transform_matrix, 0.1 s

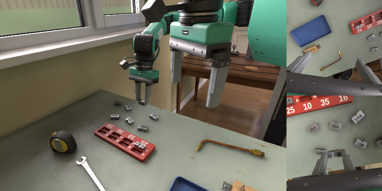R 680 -129 882, 13 8 -99, 52 -85 0, 34. L 674 162 1051, 0 0 -100, 0 -100 0, 110. Camera 866 408 1192, -30 -84 -46, -93 36 -5
right matrix: 0.843 0.521 0.135 0.680 0.514 -0.853 0.084 -0.129 0.159 -0.001 -0.987 0.882; gripper: 0.034
left matrix: 1.000 0.001 -0.002 0.674 0.001 -1.000 0.001 0.162 -0.002 -0.001 -1.000 1.051; gripper: 0.110

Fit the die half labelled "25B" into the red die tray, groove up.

right matrix: 0.839 0.526 0.137 0.704 0.519 -0.850 0.086 -0.083 0.162 -0.001 -0.987 0.883; gripper: 0.001
left matrix: 1.000 0.001 -0.001 0.674 0.001 -1.000 0.000 0.162 -0.001 0.000 -1.000 1.051
